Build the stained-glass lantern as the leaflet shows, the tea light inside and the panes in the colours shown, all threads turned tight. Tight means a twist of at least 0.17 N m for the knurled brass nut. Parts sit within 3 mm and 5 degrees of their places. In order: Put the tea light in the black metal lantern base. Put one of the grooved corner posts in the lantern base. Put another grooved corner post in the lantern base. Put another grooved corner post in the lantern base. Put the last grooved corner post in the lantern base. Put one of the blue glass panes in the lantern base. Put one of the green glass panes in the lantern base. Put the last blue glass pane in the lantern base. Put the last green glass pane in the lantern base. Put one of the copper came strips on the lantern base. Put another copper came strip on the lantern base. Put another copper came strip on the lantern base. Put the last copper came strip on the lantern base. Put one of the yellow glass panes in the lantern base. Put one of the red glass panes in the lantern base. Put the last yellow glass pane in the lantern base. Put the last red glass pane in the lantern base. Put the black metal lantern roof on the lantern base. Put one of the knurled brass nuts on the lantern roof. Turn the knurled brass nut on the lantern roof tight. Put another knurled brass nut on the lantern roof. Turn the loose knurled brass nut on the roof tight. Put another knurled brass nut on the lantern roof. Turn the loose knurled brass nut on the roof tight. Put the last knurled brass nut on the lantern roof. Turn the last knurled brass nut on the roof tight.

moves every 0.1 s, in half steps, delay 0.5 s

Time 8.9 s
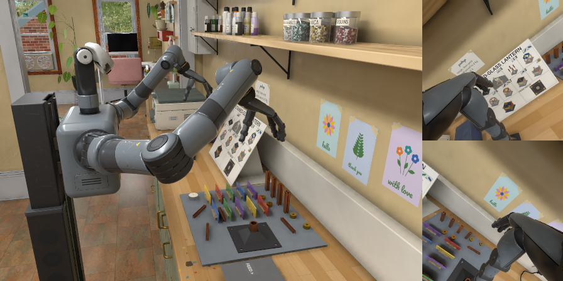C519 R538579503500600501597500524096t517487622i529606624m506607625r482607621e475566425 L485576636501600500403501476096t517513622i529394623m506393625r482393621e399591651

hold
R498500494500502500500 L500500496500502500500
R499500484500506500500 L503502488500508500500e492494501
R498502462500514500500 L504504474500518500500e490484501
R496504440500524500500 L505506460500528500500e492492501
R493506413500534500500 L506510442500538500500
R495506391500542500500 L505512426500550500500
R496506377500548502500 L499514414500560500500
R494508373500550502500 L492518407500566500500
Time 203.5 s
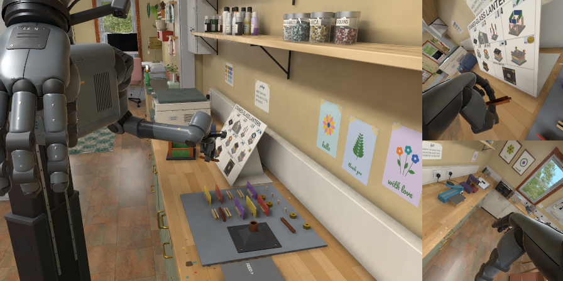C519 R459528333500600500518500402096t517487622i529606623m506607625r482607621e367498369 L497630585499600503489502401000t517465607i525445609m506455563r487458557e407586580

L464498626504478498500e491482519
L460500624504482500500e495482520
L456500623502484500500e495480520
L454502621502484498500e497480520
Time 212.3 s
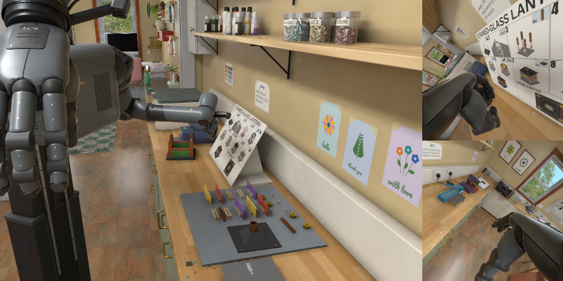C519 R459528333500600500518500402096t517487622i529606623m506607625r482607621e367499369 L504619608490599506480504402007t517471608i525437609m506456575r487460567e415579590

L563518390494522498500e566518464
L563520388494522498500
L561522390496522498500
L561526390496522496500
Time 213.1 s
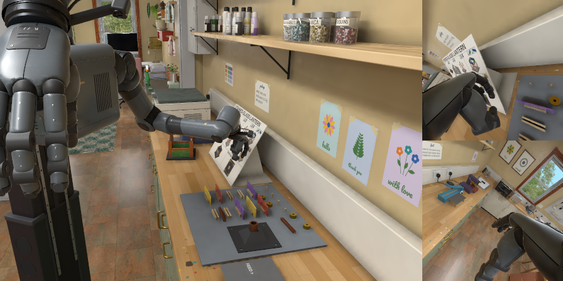C519 R459528333500600500518500402096t517487622i529606623m506607625r482607621e367499369 L531625559493600504450500413007t517471608i525437609m506456575r487460567e443587576

L561544396496522496500e552494435
L559550398496524496500e546492431
L556554401496524496500e545488427
L549550415496520496500
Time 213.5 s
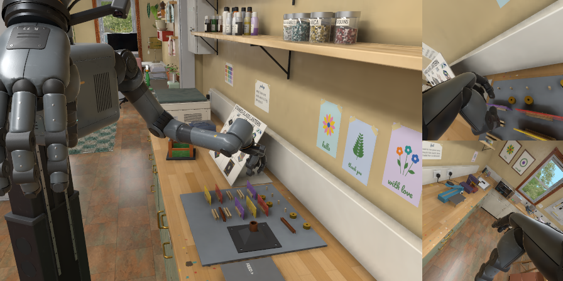C519 R459528333500600500518500402096t517487622i529606623m506607625r482607621e367499369 L544631535496600503437500423007t517471608i525437609m506456575r487460567e456588564

L538542432496516496500
L525532453496512496500
L516522473496508498500
hold
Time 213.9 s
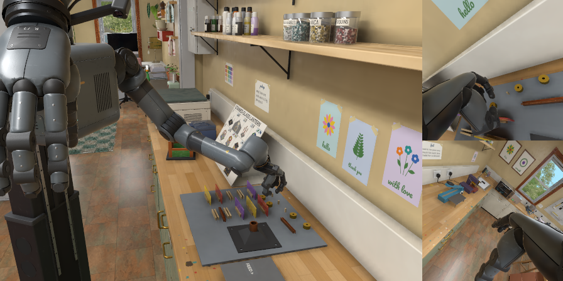C519 R459528333500600500518500402096t517487622i529606623m506607625r482607621e367499369 L557641512498600502424500435007t517471608i525437609m506456575r487460567e467586548

hold
hold
hold
L500500500
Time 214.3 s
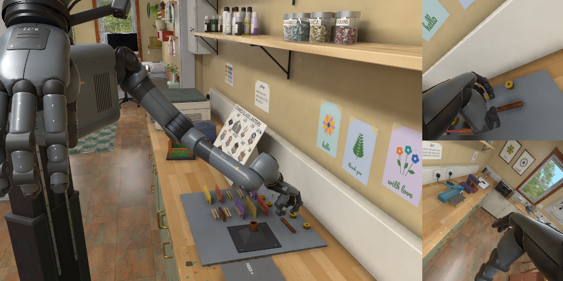C519 R459528333500600500518500402096t517487622i529606623m506607625r482607621e367499369 L565649499500600501417500444007t517471608i525437609m506456575r487460567e472583537

hold
hold
hold
hold
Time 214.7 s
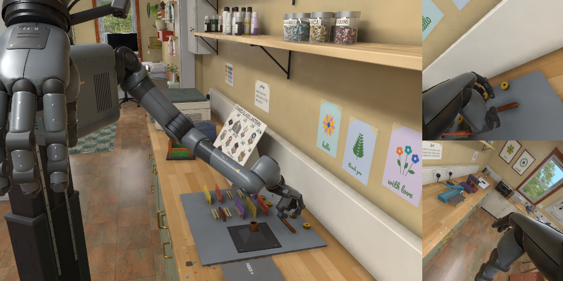C519 R459528333500600500518500402096t517487622i529606623m506607625r482607621e367499369 L565650498500600500417500444007t517471608i525437609m506456575r487460567e472583537

L498502500
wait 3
L498514498
L498528496
L498536496
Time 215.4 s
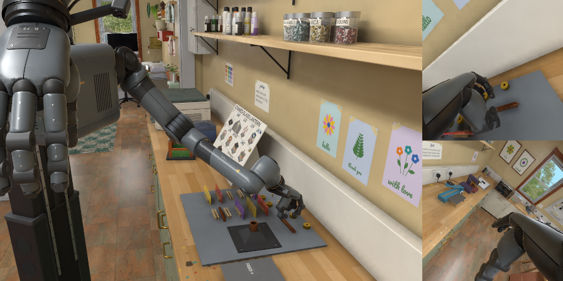C519 R459528333500600500518500402096t517487622i529606623m506607625r482607621e367499369 L565650498500600500417500444007t517471608i525437609m506456575r487460567e472584537

L498538498
L498532498
L500518500
L500508502
L500508502
